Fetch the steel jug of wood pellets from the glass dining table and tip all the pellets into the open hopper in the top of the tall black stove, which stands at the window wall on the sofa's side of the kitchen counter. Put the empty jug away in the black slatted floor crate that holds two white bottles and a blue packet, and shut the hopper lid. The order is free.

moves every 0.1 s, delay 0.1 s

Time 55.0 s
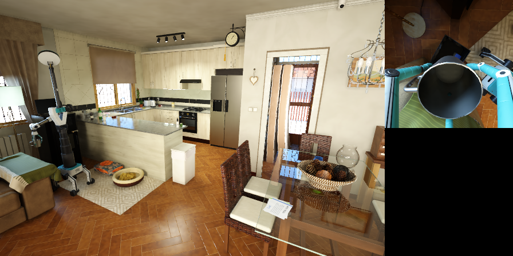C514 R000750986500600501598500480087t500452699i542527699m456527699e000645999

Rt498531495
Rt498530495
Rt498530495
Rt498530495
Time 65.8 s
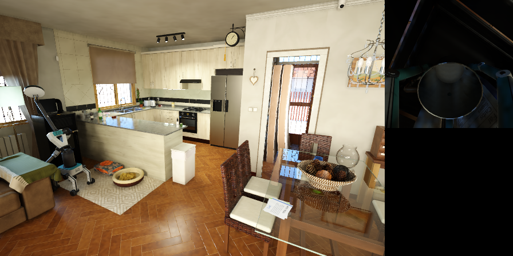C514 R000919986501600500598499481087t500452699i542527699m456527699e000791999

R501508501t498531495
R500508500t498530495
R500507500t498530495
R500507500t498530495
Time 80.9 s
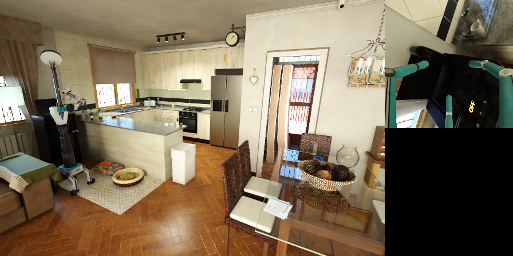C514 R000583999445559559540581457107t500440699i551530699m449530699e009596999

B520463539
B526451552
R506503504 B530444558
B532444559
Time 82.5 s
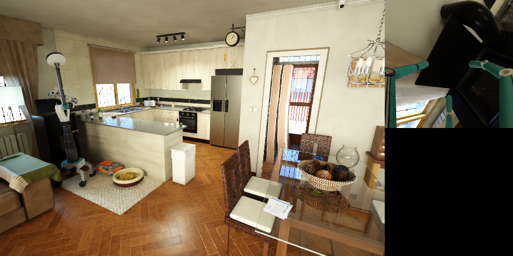C514 R000584999429559538552581473106t500440699i551530699m449530699e000596999

hold
hold
hold
hold
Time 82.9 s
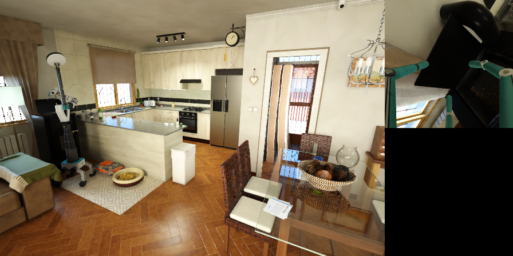C514 R000584999429559538552581472106t500440699i551530699m449530699e000596999

R493503503
R483505508
R468509514
R456512519
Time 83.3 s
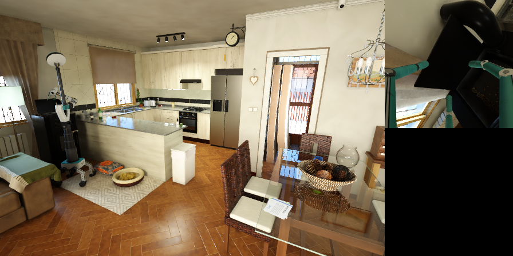C514 R000585999429559538552581472106t500440699i551530699m449530699e000596999

R449514522500499500500
R446515524
R446515524500500500500
R447516523500500500500
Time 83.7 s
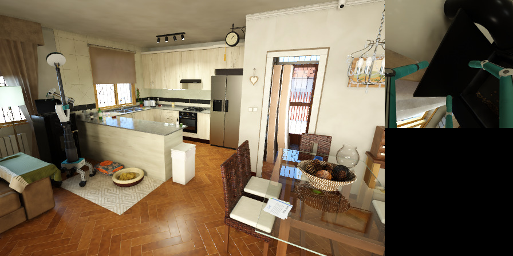C514 R000589999429560537553580472106t500440699i551530699m449530699e000594999

R451523521499500498500
R460530517498500497500
R481534507497500494500
R505533496497500493500
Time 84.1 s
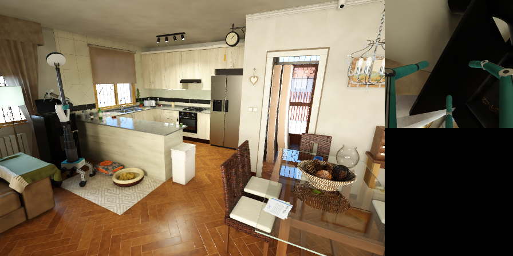C514 R000596999431563536556578471106t500440699i551530699m449530699e000591999

R529523485497500493500e501504503
R545513477497500493500
R555508472496500493500t500509501
R559508469496500493500t500514501
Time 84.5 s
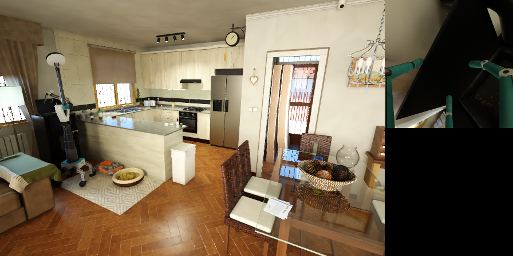C514 R000603999435568534561573469114t500428698i551530699m449530699e000593999

R560512469496500493500t500518502
R558516470496500493500t500520502
R557520471495500492500t500521501
R556522471495500491500t500516500
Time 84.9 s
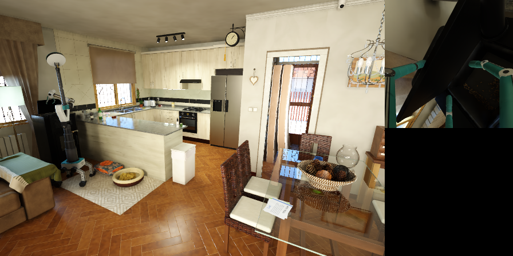C514 R000606999439573532565569467107t500439700i551530699m449530699e000596999

R555524471494500490500t500511500
R554527471494500488500
R551530473493500487500t500504500
R549533474492500486500t500502500
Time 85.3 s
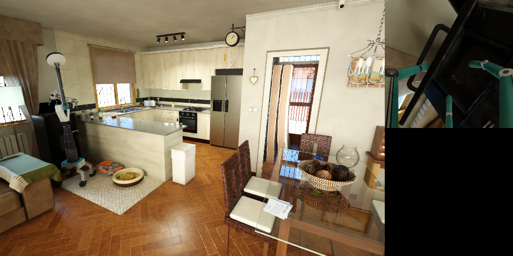C514 R000614999447580528571560464102t500448700i551530699m449530699e000600999

R546536475492500485500t500501500
R543539477491500484500t500499500
R538541479490500482500t500499500
R534542482489500480500t500499500
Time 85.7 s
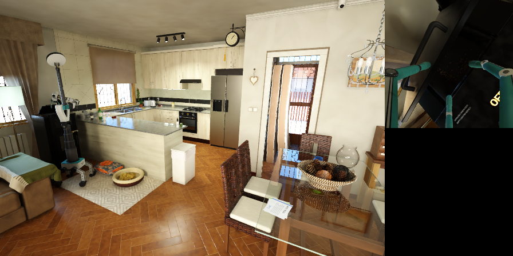C514 R000625999460589521579546459104t500444700i551530699m449530699e000601999

R528541485488500478500e474497492
R523540487488500477500t500501500e468496490
R517538490488500477500t500501500
R512535493488500478500t500499500
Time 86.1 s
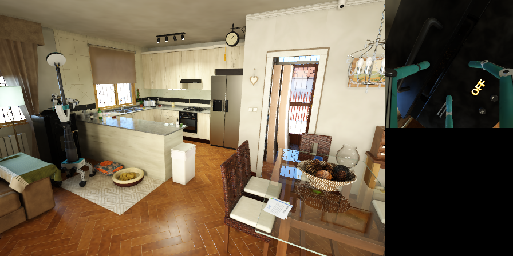C514 R000638999481598510587522455105t500443700i551530699m449530699e000602999

R508531495489500479500
R505527496490500482500
R503520497493500486500
R502514498495500491500
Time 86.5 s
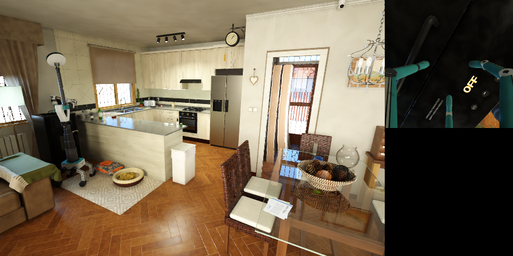C514 R000648999502600499589498454106t500441700i551530699m449530699e000601999

R502508499497500495500
hold
R502501499t500500499
hold
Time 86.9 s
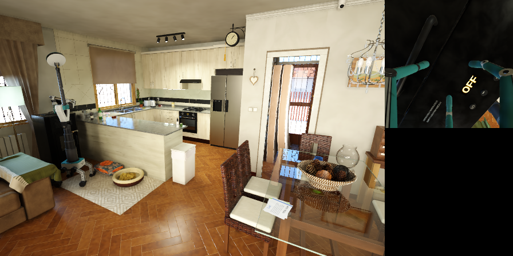C514 R000651999508600496588491454106t500441700i551530699m449530699e000601999

Rt500499500
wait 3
R502499497
R502498496
hold
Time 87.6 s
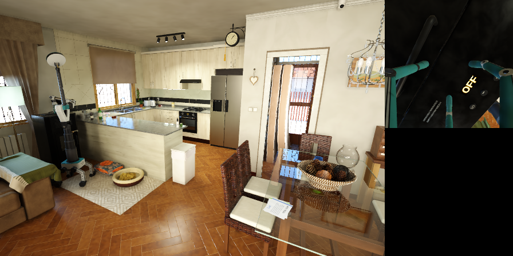C514 R000651999508600496588491454106t500440699i551530699m449530699e000601999

hold
hold
R502500498
hold
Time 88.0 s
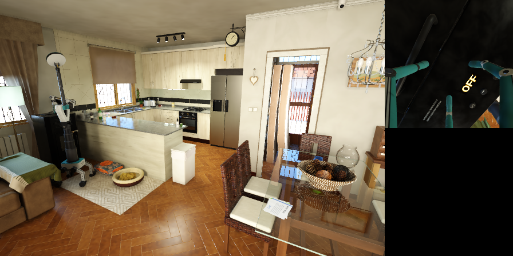C514 R000650999508600496588491454106t500440699i551530699m449530699e000601999

hold
R502501499
R502504499
R502506499
R502508498
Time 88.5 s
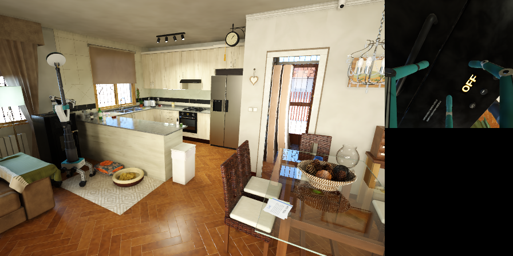C514 R000650999508600496588491454106t500440699i551530699m449530699e000601999

R502508498
R502509498
R502509499
R502509499
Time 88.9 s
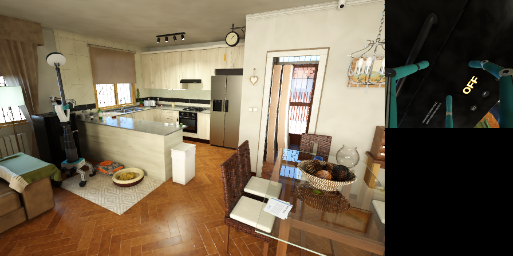C514 R000653999508600496588491454106t500440699i551530699m449530699e000602999

R502508499
R502500498
hold
hold
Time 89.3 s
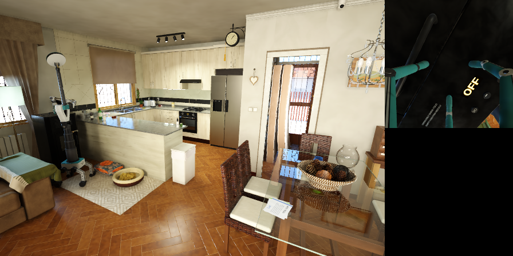C514 R000654999507600496588492454106t500440699i551530699m449530699e000603999

hold
hold
hold
R504489498t500498500i502501500m498501500
R508477495500500500500t500491500i507504500m493503500
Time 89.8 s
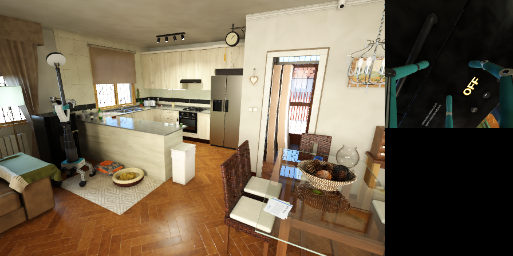C514 R000654999508600496588491454107t500440699i551530699m449530699e000603999

R515461491502500504500t500486500i512507500m488506500
R523450487505500509500t500484500i514508500m486508500
R529446485508500514500t500485500i515508500m485508500
R533447483510500518500t500485500i515508500m486508500
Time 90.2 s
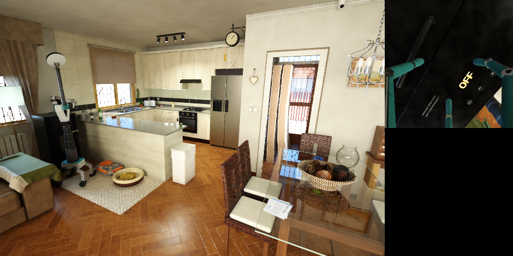C514 R000645999505600497589494454135t500425700i563537699m437537699e000601999

R534450483511500520500t500484500i514508500m486508500
R533454482511500520500t500489500i510506500m490506500
R528461485509500518500
R522470488506500514500
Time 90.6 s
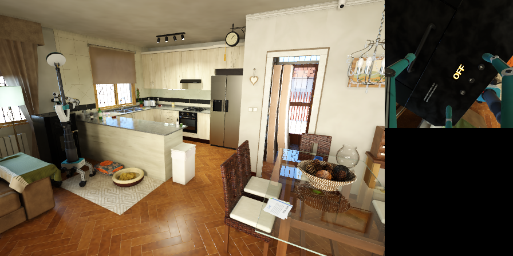C514 R000629999485599509588517455175t500405700i582547699m418547699e000601999

R514482492
R507491495502500504500
hold
hold
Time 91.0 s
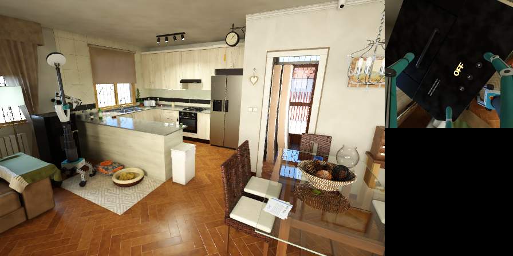C514 R000622999473595514585530456175t500404700i584548699m416548699e000602999

R502499499
hold
hold
hold
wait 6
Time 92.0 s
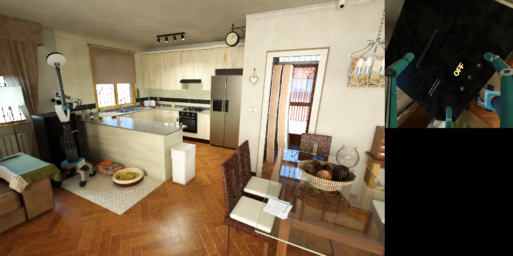C514 R000621999473595514585530456175t500404700i584548699m416548699e000602999

hold
hold
hold
hold
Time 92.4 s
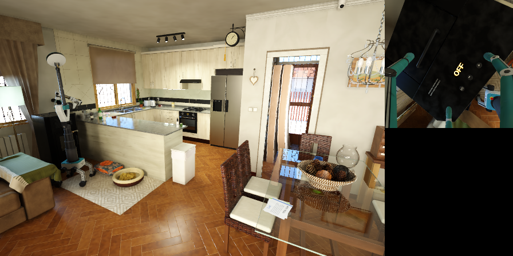C514 R000621999473595514585530456175t500404700i584548699m416548699e000602999

hold
hold
hold
hold
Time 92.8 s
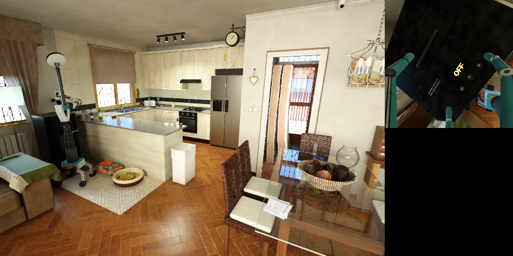C514 R000621999473595514585530456175t500404700i584548699m416548699e000602999

done
